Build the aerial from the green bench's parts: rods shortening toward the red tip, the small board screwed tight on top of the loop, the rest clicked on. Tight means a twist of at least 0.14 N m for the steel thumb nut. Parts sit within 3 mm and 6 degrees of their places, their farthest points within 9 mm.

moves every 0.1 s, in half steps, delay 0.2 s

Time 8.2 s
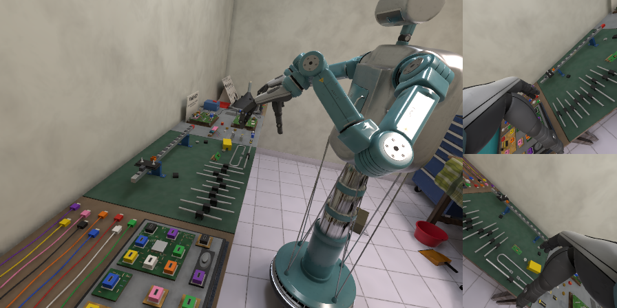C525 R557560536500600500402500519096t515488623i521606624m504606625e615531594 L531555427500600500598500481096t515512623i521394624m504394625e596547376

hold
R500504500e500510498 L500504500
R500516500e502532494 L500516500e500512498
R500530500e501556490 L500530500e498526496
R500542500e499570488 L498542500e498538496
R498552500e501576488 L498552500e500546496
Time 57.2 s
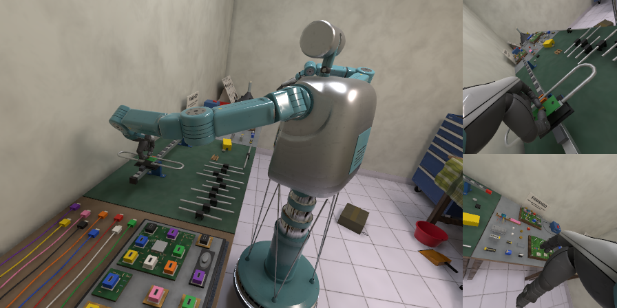C525 R594569618500600500426500567096t515488623i521606624m504606625e682521583 L430616464502600502479503402002t518465606i518442607m506455563e484555410

L499522498
L500516500
hold
hold
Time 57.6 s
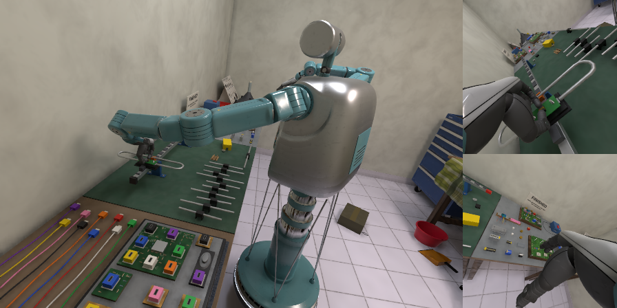C525 R594569618500600500426500567096t515488623i521606624m504606625e682521583 L430620464504600502479503402002t518465606i518442607m506455563e483558413

hold
L500500500502500499500
hold
hold
Lt500496499i501504498
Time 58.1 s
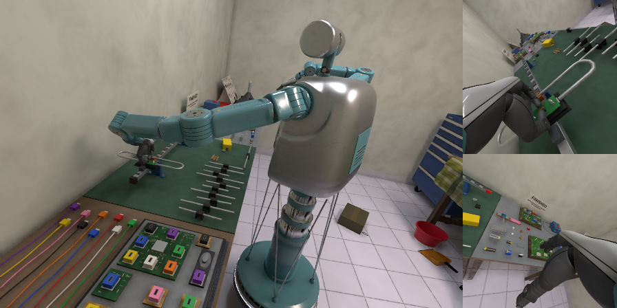C525 R594569618500600500426500567096t515488623i521606624m504606625e682521583 L431620464505600503479504402002t518466606i518443607m506455563e483558413

Lt500499499i500502499
Lt500501500i500499500
Lt500502500
Lt500502500i500498500
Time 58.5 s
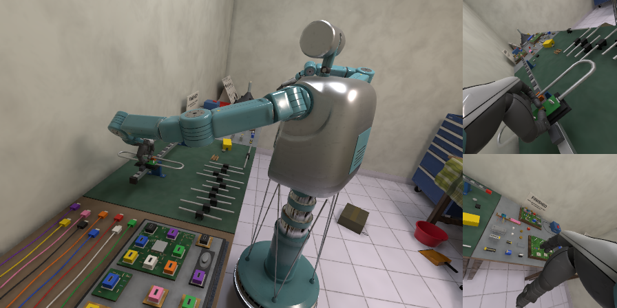C525 R594569618500600500426500567096t515488623i521606624m504606625e682521583 L431620464505600503479504402003t518466606i518442607m506455563e483558413

Lt500503500i500497500
Lt500503500i499496500m500500501
Lt500502500m500501505
L500498500m500502507
L499484498i500499500m500501508
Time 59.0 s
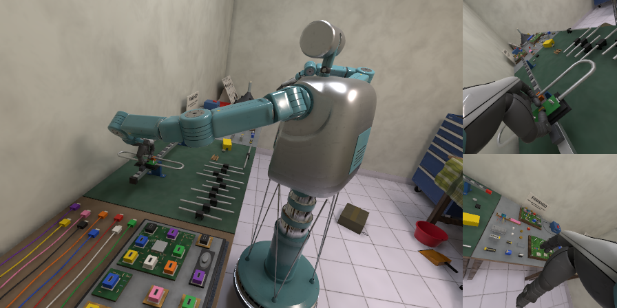C525 R594569618500600500426500567096t515488623i521606624m504606625e682521583 L431620464505600503479504402008t518470606i518438607m506455564e483558413

L499470498
L500464500
L500468500m500500502
L500480500
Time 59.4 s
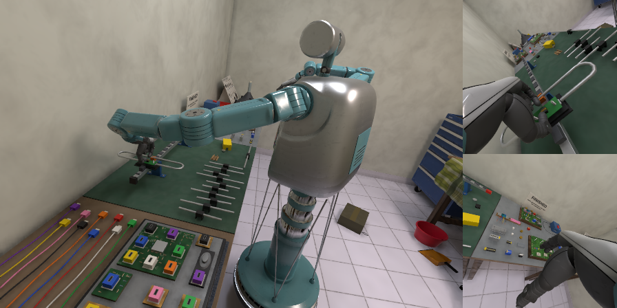C525 R594569618500600500426500567096t515488623i521606624m504606625e682521583 L430616464505600503479504402009t518470606i518437608m506456572e483556412

hold
Lm500500501
hold
hold
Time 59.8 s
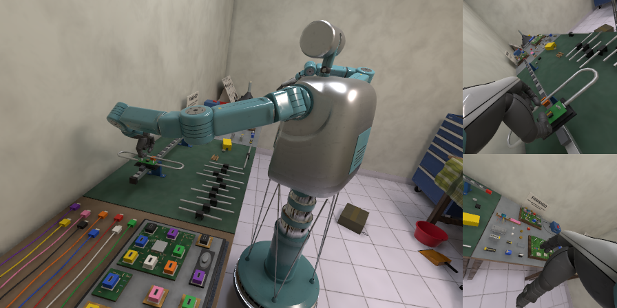C525 R594569618500600500426500567096t515488623i521606624m504606625e682521583 L430612464505600503479504402009t518470606i518437608m506457574e483555411

Lt500500502i500499503m500500501
Lt500507509i499490511m499499511
Lt501522517i500476517m499489532
Lt499534515i503466512m499460546
Lt499531507i506471504m501441536
Lt498520500i503484499m501456516
Lt498510499i504494499m501473502
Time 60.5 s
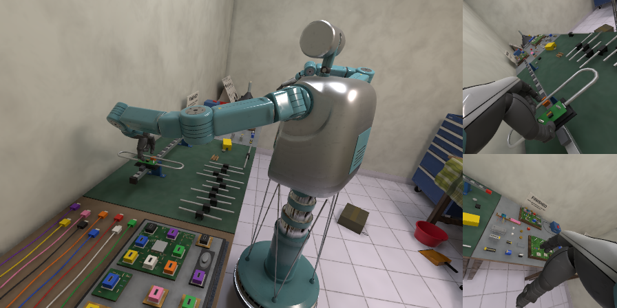C525 R594569618500600500426500567096t515488623i521606624m504606625e682521583 L430612464505600503479504402064t518498624i519405625m505433618e483555411

hold
Li502499500
hold
L506496508500496500500t500495501i500510501m500507500
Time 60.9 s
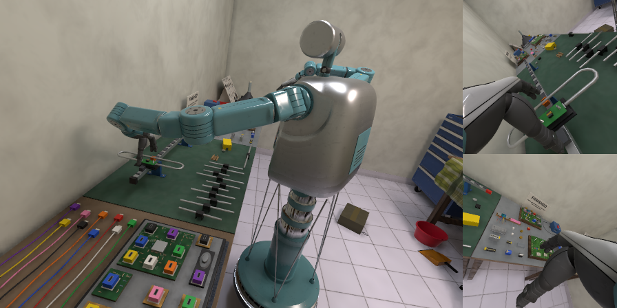C525 R594569618500600500426500567096t515488623i521606624m504606625e682521583 L430612464505600503479504402096t515512623i523394624m506396625e483555411

L518492522498486501500t500490501i500512501m500513500
L532488539498476501500t500485501i500512500m500512500
L544484552499466498500t500487500i500511500m500512500
L550480561499462498500t499488500i500512500m500512500
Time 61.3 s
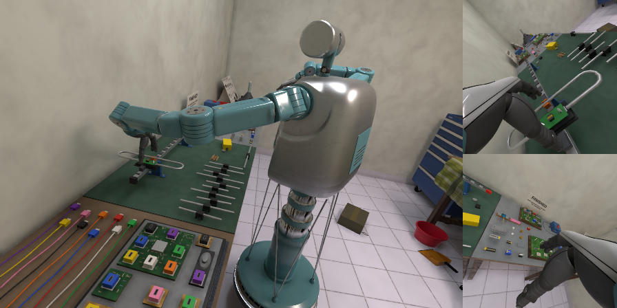C525 R593569618500600500426500567096t515488623i521606624m504606625e682521583 L433611467504600503486503401085t516504624i524405625m506404625e485553407

L552480564500460500500t499487500i500512500m500512500
L553480565500460500500t500487500i500512500m500512500
L555480564500460500500t500489500i500512500m500512500
L552480564500460500500t500491500i500505500m500505500
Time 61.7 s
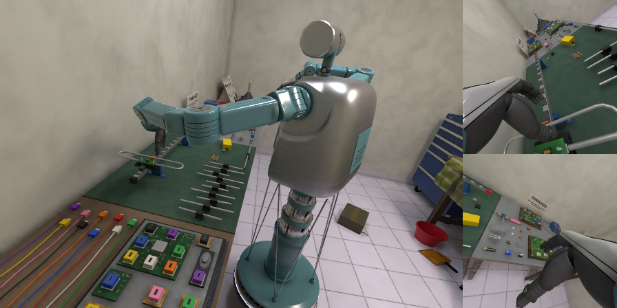C525 R594569618500600500426500567096t515488623i521606624m504606625e682521583 L443608479503600502513502401054t515488624i524420625m506419625e488550400

L553480565502460499500t500498500i500504500m500505500e492496513
L553480565502460499500t500497500
L552482564499460498500i500503500
L552488564499460498500t501486497i499508498m500506498
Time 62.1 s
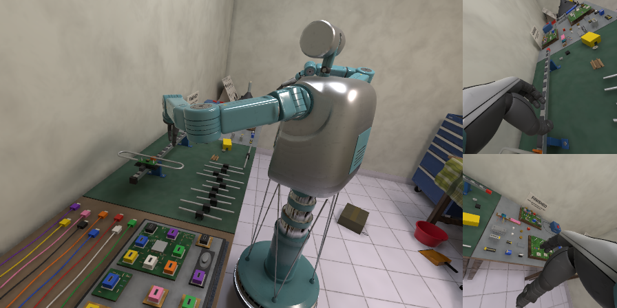C525 R594569618500600500426500567096t515488623i521606624m504606625e682521583 L454603493502600503540502408036t515479624i524428625m506428625e486549403

L550492565500460500500t500497500i500501500m500501500
L550498565500458500500t500502500i500498500
L550502565500458500500
L552510564500460500500
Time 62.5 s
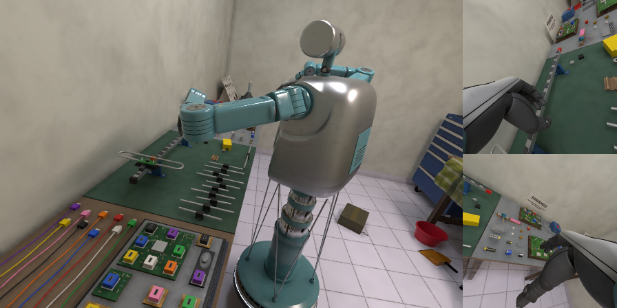C525 R594569618500600500426500567096t515488623i521606624m504606625e682521583 L465601506502600503564501423025t515472624i523433625m506431625e482555415

L551516562500460500500e490536602
L552524564498460501500
L552530564498460501500
L552538564499460498500
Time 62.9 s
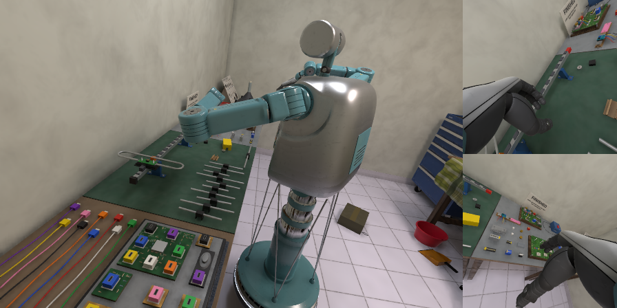C525 R594569618500600500426500567096t515488623i521606624m504606625e682521583 L474603518501600503581501442031t515476624i524430625m506430625e480561429

L552542564499460498500
L552544564498462501500
L552544564498462501500e549532605
L553546563498460501500e555526600
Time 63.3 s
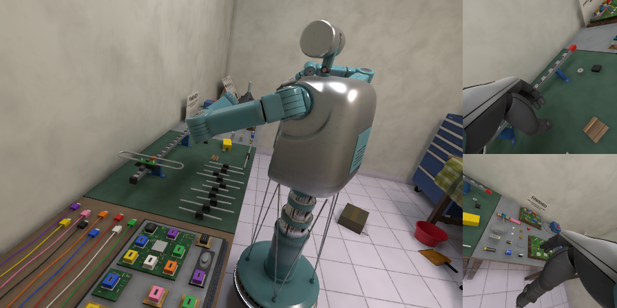C525 R594569618500600500426500567096t515488623i521606624m504606625e682521583 L486611533501600502596500471032t515477624i524430625m506430625e486573458

L552544564500460500500
L552544564500462500500
L552544564500462500500
L552544564498462501500e583500588
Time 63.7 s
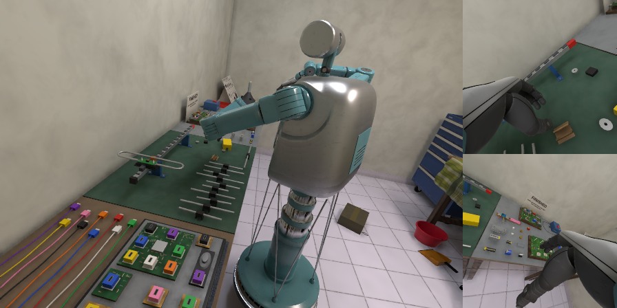C525 R594569618500600500426500567096t515488623i521606624m504606625e682521583 L495620544500600501600500495032t515477624i524430625m506430625e495577474

L551544562498462501500e583480588
L540542550500470500500e572472572
L522540528500482500500e550480543
L508532511500492500500e525490519
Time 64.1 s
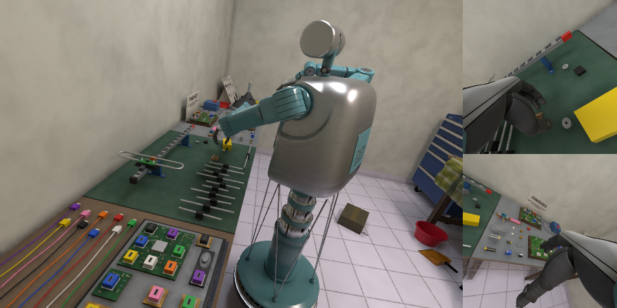C525 R594569618500600500426500567096t515488623i521606624m504606625e682521583 L507630559500600500597500526032t515477624i524430625m506430625e517575496

hold
hold
hold
hold
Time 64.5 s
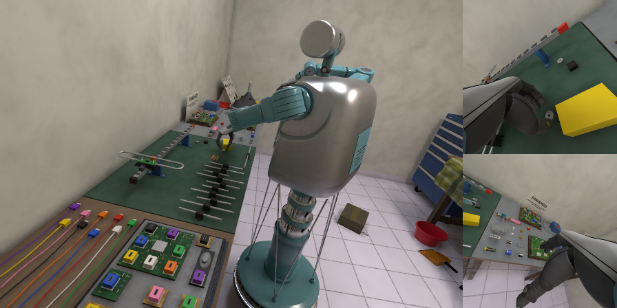C525 R593569618500600500426500567096t515488623i521606624m504606625e682521583 L509635561500600500595500531032t515477624i524430625m506430625e520574499

hold
L500514497e500500500
L501528494e503500500
L499532496e506504501
L502528499e510506500
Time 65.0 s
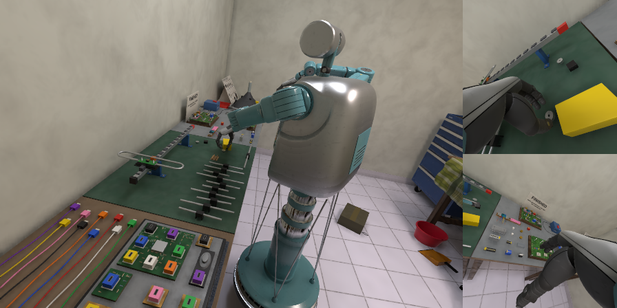C525 R594569618500600500426500567096t515488623i521606624m504606625e682521583 L509636561500600500595500531032t515477624i524430625m506430625e520574499

L502518499500498500500
hold
hold
Lt500498500i500501500m500502500
